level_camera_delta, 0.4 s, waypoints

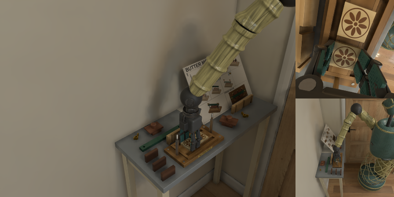R 141 761 843, 1 100 0, 62 0 -79, 53. Camera 805, -3 53 85, 100 6 0

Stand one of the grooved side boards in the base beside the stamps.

R500498500500500500515
